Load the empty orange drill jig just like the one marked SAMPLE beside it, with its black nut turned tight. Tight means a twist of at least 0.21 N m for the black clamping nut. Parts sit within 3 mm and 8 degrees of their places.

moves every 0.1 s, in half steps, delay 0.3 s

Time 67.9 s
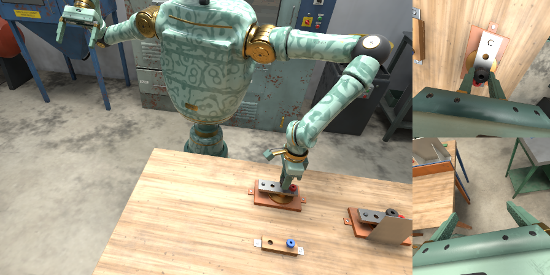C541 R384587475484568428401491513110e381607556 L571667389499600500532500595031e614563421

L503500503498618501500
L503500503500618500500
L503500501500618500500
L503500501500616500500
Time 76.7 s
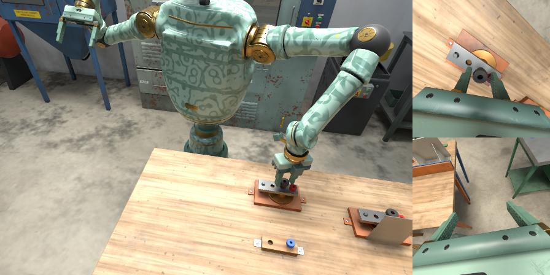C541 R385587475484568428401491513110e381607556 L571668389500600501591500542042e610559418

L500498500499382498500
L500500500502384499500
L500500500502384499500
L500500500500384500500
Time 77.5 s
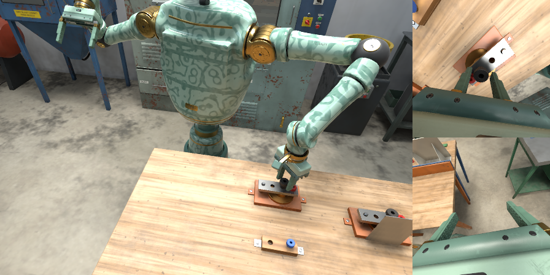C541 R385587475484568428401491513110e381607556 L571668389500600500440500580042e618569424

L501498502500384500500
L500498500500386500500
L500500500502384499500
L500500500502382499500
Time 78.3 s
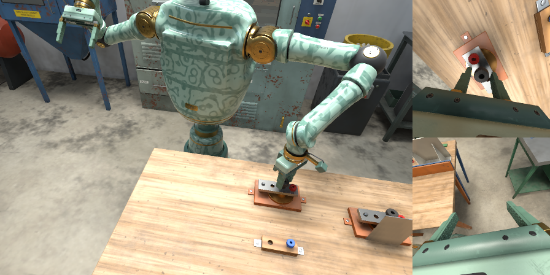C541 R385587475484568428401491513110e381607556 L571668389501600500436500424042e620575427

L501500502500494500500
L501500502500504500500
L501500502500540500500
L501500502500588500500
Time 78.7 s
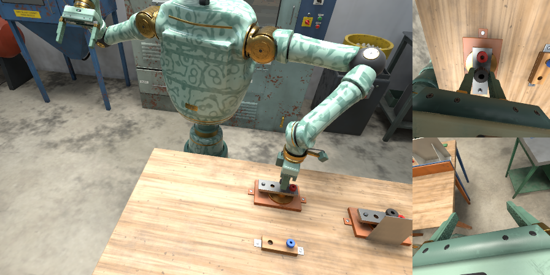C541 R384587475484568428401491513110e381607556 L571668389501600500466500406031e620576427

L501500502500612500500
L501500502498616501500
L501500502498616501500
L501500502500618500500
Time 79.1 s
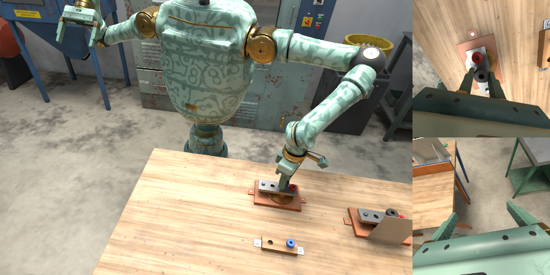C541 R384587475484568428401491513110e381607556 L571668389501600500421500438031e620575427

L501500502501618502500
L501500502501618502500e493480492
L501500502501616502500
L501500502501616502500
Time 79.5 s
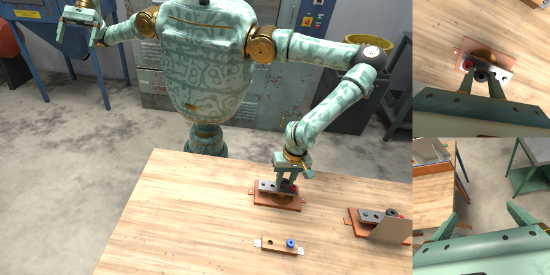C541 R385587475484568428401491513110e381607556 L571668389500600499403501522031e619574426

L501500502501618502500
L501500502501618502500
L501500502501618502500
L501500504501618502500
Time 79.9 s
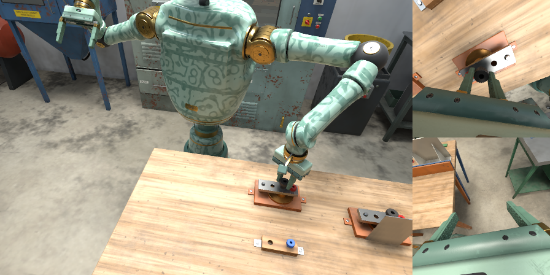C541 R384587475484568428401491513110e380607556 L571668388500600500456500590031e617570424

L501500504500618500500e481468483
L501500504498616501500
L501500504498616501500
L501500504500618500500
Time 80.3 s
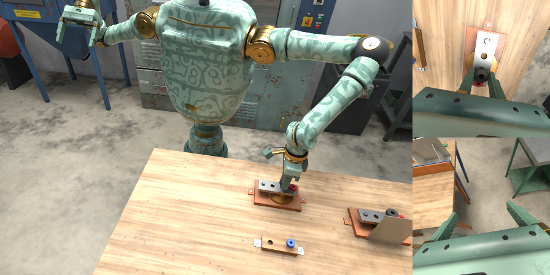C541 R384587475484568429401491514110e380607556 L571668388500600500544500590031e614564421

L501500504500616500500
L501500504500616500500
L501500504500618500500
L501500504500614500500
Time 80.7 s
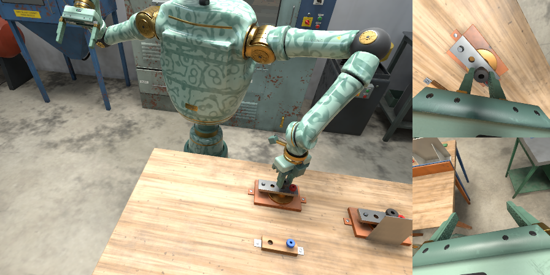C541 R384587475484568429401491513110e380607556 L571668388500600500597500523031e609559418

L503498503500576500500
L503498503500528500500
hold
hold
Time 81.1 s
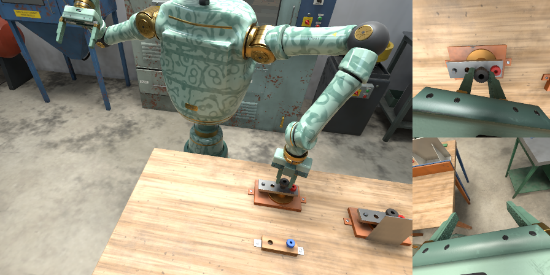C541 R384587475484568429401491513110e380607556 L571668388500600501586500449031e605555415

L501498504500500500511
hold
hold
hold
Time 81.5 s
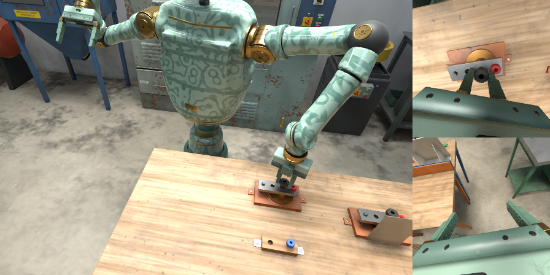C541 R384587475484568429401491513110e380607556 L571668389500600501584500446038e605555415

L500500500500496500500
L500500500500462500500
L500500500500418500500
L500500500500396500500
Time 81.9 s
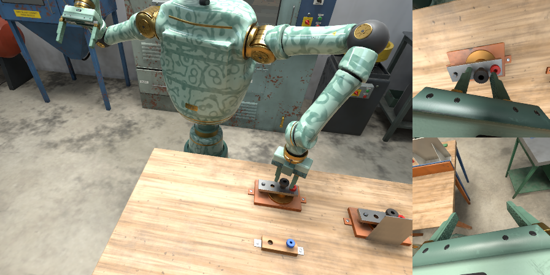C541 R384587475484568428401491513110e380607556 L571668389500600501585500447042e605555415

L500500500500392500500
L500500500502390499500
L500498500502390499500
L501500502500390500500
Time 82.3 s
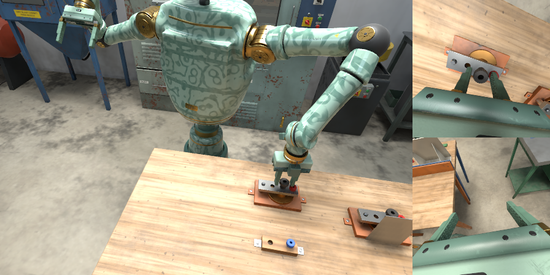C541 R385587475484568428401491513110e380607556 L571668389500600500599500516042e609558417

L501500502500390500500
L500500500500390500500
L500500500499392498500
L500500500501392497500
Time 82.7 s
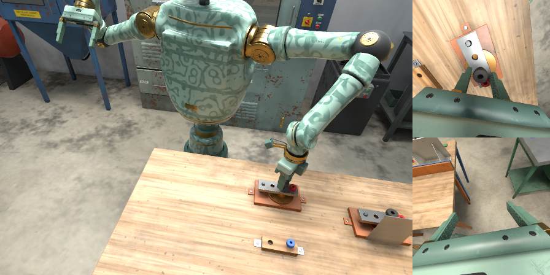C541 R385587475484568428401491513110e380607556 L571668389499600500554500584042e613563421

L500498500500390500500
L500498500500392500500
L500500500500392500500
L500500500500390500500
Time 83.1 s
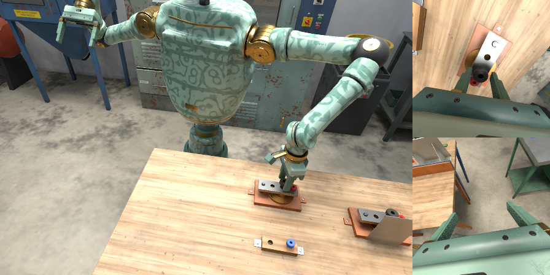C541 R384587475484568428401491513110e380607556 L571668389499600500473500596042e617568424

L500500500502390499500
L500500500502390499500
L500498500499390498500
L501498502499392498500
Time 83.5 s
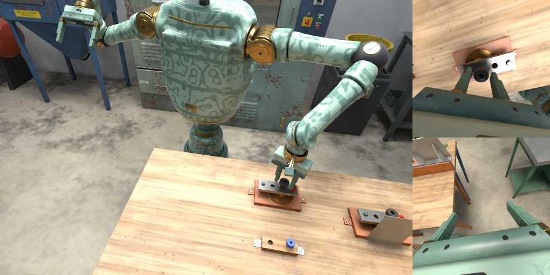C541 R384587475484568428401491513110e380607556 L571668389499600500411500545042e619572426

L500500500500392500460
L500500500500428500460
L500500500500472500462
hold
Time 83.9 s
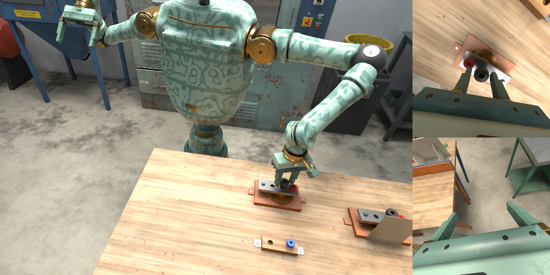C541 R384587475484568428401491513110e380607556 L571668389500600499406500465037e620574427

L503500501502504499500
L503500501500538500500
L503500501500580500500
L500500500500602500500
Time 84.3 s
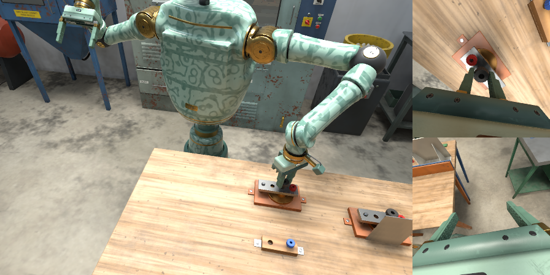C541 R384587475484568428401491513110e380607556 L571668389500600499411500454031e620575427

L500500500498606501500
L500500500498608501500
L500500500500608500500e492480490
L500500500500608500500
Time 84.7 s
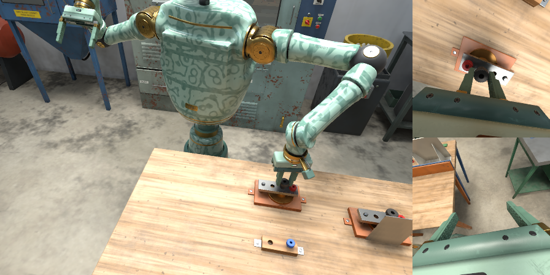C541 R385587475484568428401491513110e380607556 L571668389500600499402500522031e619573426

L501500502498610501500
L501500502498608501500
L499500503500608500500
L499500503500608500500
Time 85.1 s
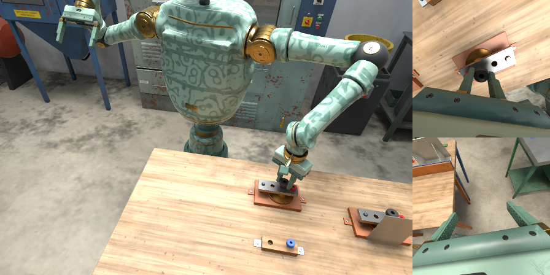C541 R385587475484568428401491513110e381607556 L571668389500600499450500587031e617569424

L499500503500608500500
L499500504500608500500
L499500504500608500500
L499500504500608500500
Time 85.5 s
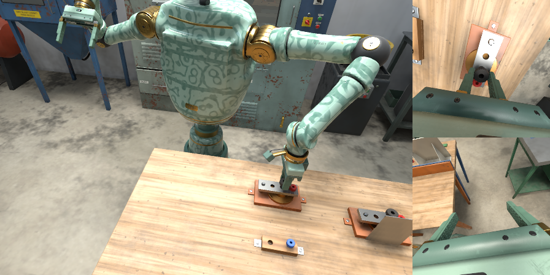C541 R385587475484568429401491513110e381607556 L571668388499600500530500595031e614565421

L499500504501606502500
L499500504501608502500
L502500506498606501500
L502498506498608501500
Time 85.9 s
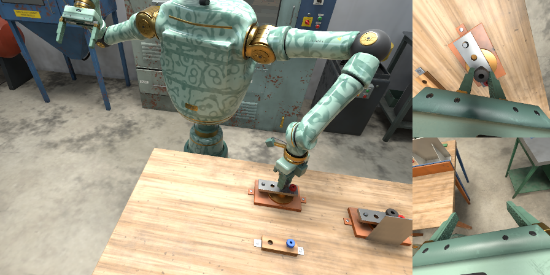C541 R384587475484568429401491514110e381607556 L571668388500600501590500543031e610560418

L503498503500606500500
L503498501500576500500
L500498500500532500500
hold
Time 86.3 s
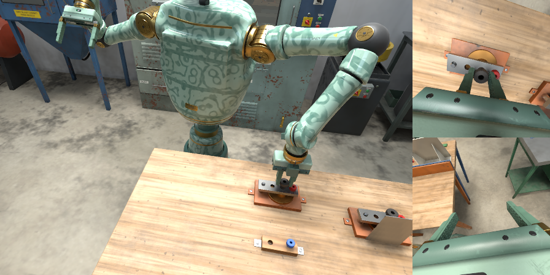C541 R384587476484568428401491513110e380607556 L571668389500600500594500465032e606555415

hold
L500500500501500502511
hold
L500500500500498500500
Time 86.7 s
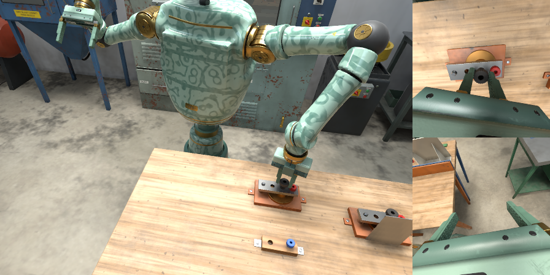C541 R385587475484568428401491513110e380607556 L571668389501600500588500453031e605555415

L500498500500464500500
L501498502500418500500
L501500502500394500500
L500500500502390499500
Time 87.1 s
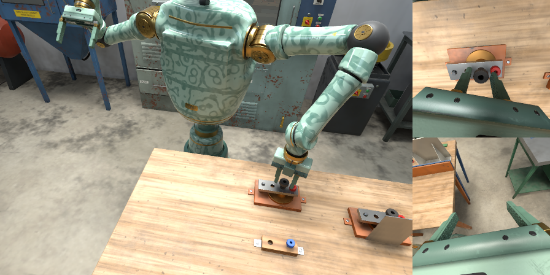C541 R384587475484568428401491513110e381607556 L571668389500600501593500463042e606555415

L500500500502390499500
L500500500499392498460
L500500500500428500460
L501498502500472500467
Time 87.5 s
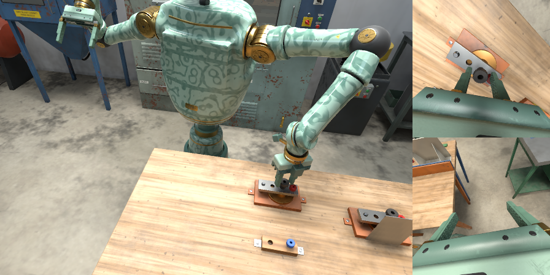C541 R385587475484568428401491513110e381607556 L571668389499600501590500544042e610560418

hold
L503500501500502500500
L503500501500538500500
L503498503500584500500
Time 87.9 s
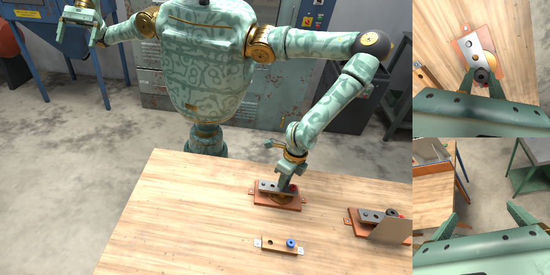C541 R384587475484568429401491513110e381607556 L571668389499600500572500570031e612562419

L501498504500610500500
L501500504500618500500
L501500504499618503500
L503500503499616503500
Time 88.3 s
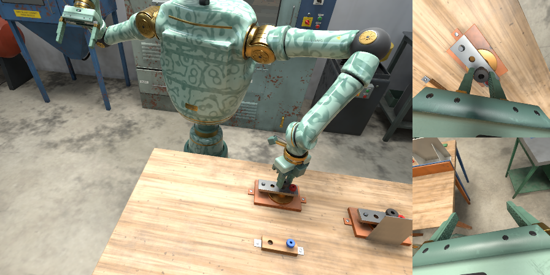C541 R384587475484568429401491513110e381607556 L571668388500600501596500527031e609559417

L503500501500580500500
L503500501500534500500
L500498500
hold
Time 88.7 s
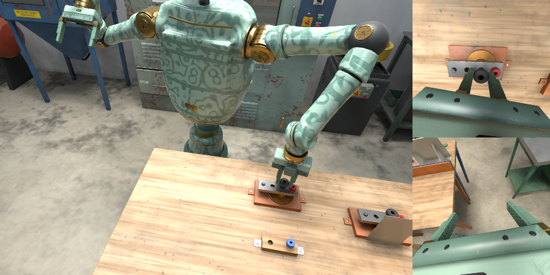C541 R384587475484568428401491513110e381607556 L571668389501600501589500454031e605555415

L500498500500504500529
hold
L500500500
hold
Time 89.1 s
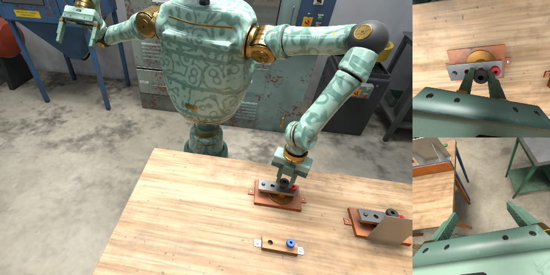C541 R385587475484568428401491513110e381607556 L571668389501600500587500451048e605555415

L500498500
L500480500
L501458502500498500500
L503440508500486500500
L507428514500470500500
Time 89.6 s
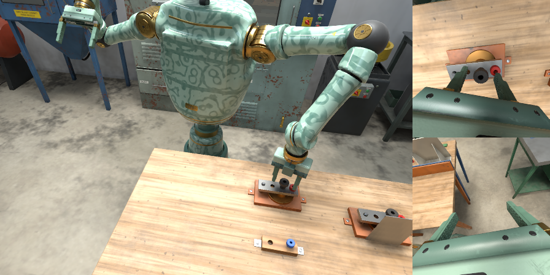C541 R385587475484568428401491513110e381607556 L571668389500600501587500450060e605553415

L514424521500452500500
L515428524502442499500
L514438521502448499500
L509450514502466499500
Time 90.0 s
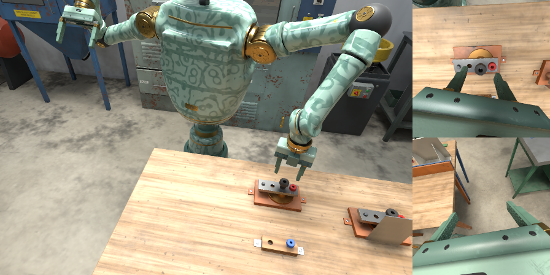C541 R384587475484568428401491513110e381607556 L573654391500600500594500465060e606541424

L505470507502482499500
hold
L501500502500500500500
hold
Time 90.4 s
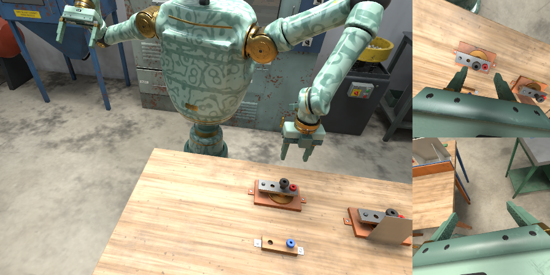C541 R384587476484568428401491513110e381607556 L575641395500600500600500497060e606533433

hold
hold
hold
hold
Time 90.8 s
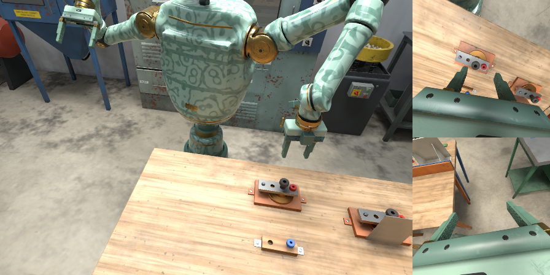C541 R385587475484568428401491513110e381607556 L575641395500600501600500498060e606533433

hold
hold
hold
hold
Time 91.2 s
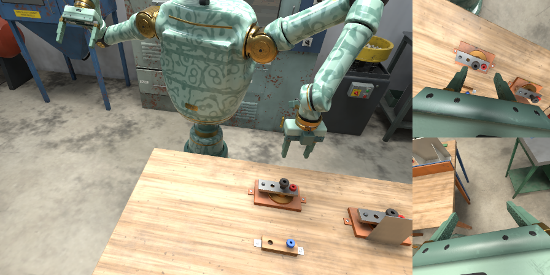C541 R385587475484568428401491513110e381607556 L575641395500600501600500498060e606533433

hold
hold
hold
hold
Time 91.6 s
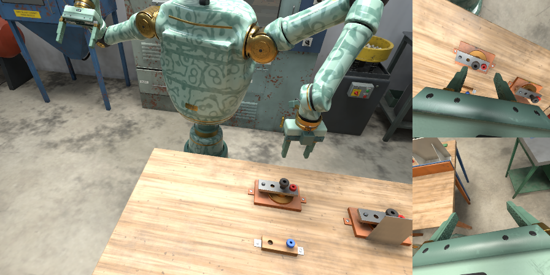C541 R385587475484568428401491513110e381607556 L575641395500600501600500498060e606533433

done
